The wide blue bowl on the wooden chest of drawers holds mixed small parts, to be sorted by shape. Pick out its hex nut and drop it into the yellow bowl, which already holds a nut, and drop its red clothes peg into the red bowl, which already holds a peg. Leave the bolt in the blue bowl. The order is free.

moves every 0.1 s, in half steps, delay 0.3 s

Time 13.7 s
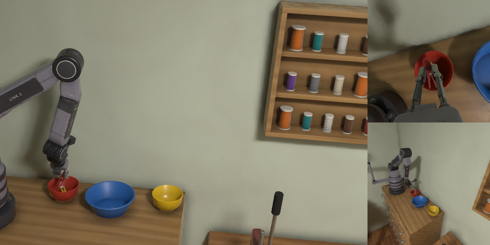C526 R405735621493583556599511496013

R509540504
R506544503
R504534503500500500514
R501522502
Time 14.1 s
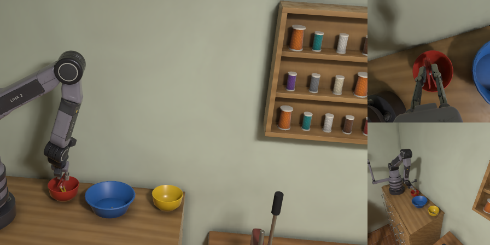C526 R406739621492583555599512496013

hold
hold
hold
hold
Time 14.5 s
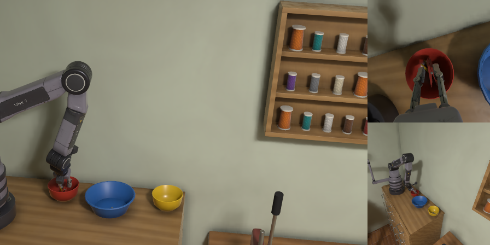C526 R406744622492583555599512496027

R504474498501500497500
R511448499501500493540
R523428501500500484540
R533418502501500477540
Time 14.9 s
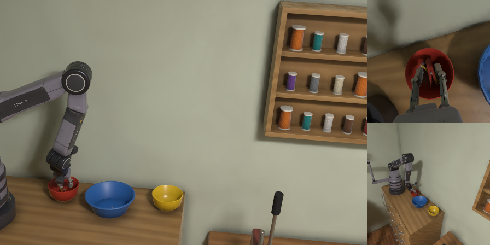C526 R407742622493583555599511496027

R542416502502500471540
R542422502501500470540
R536438503502500474540
R526456502501500481500
